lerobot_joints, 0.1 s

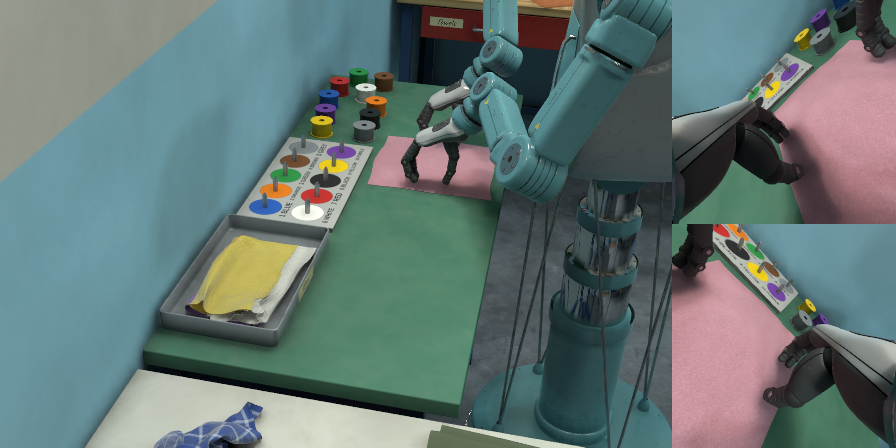R joints 71 46 -125 124 5 -74 113, 351 -199 23, 1 -3 -100, 100 -4 1, 47, tips 15 16 124, 21 77 126, 4 78 126. L joints 29 13 -74 106 -9 -88 72, 359 -5 24, 2 0 -100, -100 4 -2, 47, tips 15 -16 124, 21 -78 125, 4 -78 125. Torso joints 390. Base. Camera 255 1777 917, 14 -86 -49, -98 -18 2
{"right_j1.pos": 71.5, "right_j2.pos": 45.8, "right_j3.pos": -124.6, "right_j4.pos": 124.1, "right_j5.pos": 4.7, "right_j6.pos": -74.0, "right_j7.pos": 112.8, "right_grip.pos": 49, "right_thumb_x.pos": 15.4, "right_thumb_y.pos": 15.7, "right_thumb_z.pos": 124.4, "right_index_x.pos": 20.8, "right_index_y.pos": 77.4, "right_index_z.pos": 125.8, "right_middle_x.pos": 4.0, "right_middle_y.pos": 77.7, "right_middle_z.pos": 125.8, "left_j1.pos": 28.6, "left_j2.pos": 13.3, "left_j3.pos": -74.2, "left_j4.pos": 105.6, "left_j5.pos": -8.9, "left_j6.pos": -88.1, "left_j7.pos": 72.4, "left_grip.pos": 49, "left_thumb_x.pos": 15.1, "left_thumb_y.pos": -16.0, "left_thumb_z.pos": 124.2, "left_index_x.pos": 21.3, "left_index_y.pos": -78.2, "left_index_z.pos": 125.3, "left_middle_x.pos": 4.4, "left_middle_y.pos": -78.3, "left_middle_z.pos": 125.4, "t1.pos": 389.6, "forward.pos": 0.0, "left.pos": 0.0, "turn_left.pos": 0.0}

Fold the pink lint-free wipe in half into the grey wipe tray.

{"right_j1.pos": 71.2, "right_j2.pos": 45.6, "right_j3.pos": -124.8, "right_j4.pos": 123.7, "right_j5.pos": 4.4, "right_j6.pos": -73.9, "right_j7.pos": 113.2, "right_grip.pos": 49, "right_thumb_x.pos": 15.1, "right_thumb_y.pos": 15.8, "right_thumb_z.pos": 124.4, "right_index_x.pos": 20.6, "right_index_y.pos": 77.0, "right_index_z.pos": 125.8, "right_middle_x.pos": 4.1, "right_middle_y.pos": 77.3, "right_middle_z.pos": 125.8, "left_j1.pos": 28.4, "left_j2.pos": 13.5, "left_j3.pos": -74.3, "left_j4.pos": 105.3, "left_j5.pos": -9.1, "left_j6.pos": -87.4, "left_j7.pos": 72.7, "left_grip.pos": 49, "left_thumb_x.pos": 15.3, "left_thumb_y.pos": -16.4, "left_thumb_z.pos": 124.2, "left_index_x.pos": 21.2, "left_index_y.pos": -78.4, "left_index_z.pos": 125.3, "left_middle_x.pos": 4.4, "left_middle_y.pos": -77.7, "left_middle_z.pos": 125.2, "t1.pos": 389.5, "forward.pos": 0.0, "left.pos": 0.2, "turn_left.pos": 0.0}
